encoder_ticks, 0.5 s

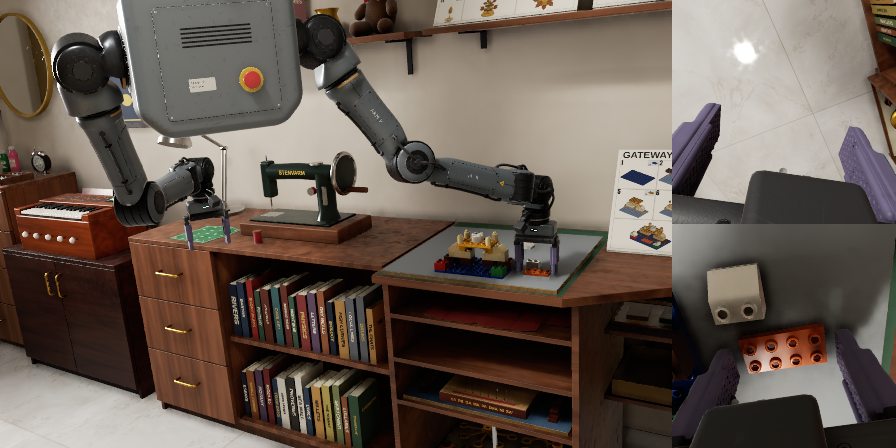R joints -10 26 97 49 -27 -75 -19, -25 -761 791, 1 0 -100, -78 -62 0, 76. L joints 15 -10 -28 79 -10 -97 39, 463 -12 889, 0 0 -100, 0 -100 0, 94. Torso joints 557. Base. Camera -1371 257 1367, 91 -33 -25, -36 -93 -9
1940,2348,3151,2610,1743,1194,1835,76,2221,1939,1734,2944,1935,948,2491,94,557,0,0,2048

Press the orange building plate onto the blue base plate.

1940,2348,3152,2610,1745,1193,1834,47,2221,1939,1734,2944,1935,948,2491,94,557,0,0,2048
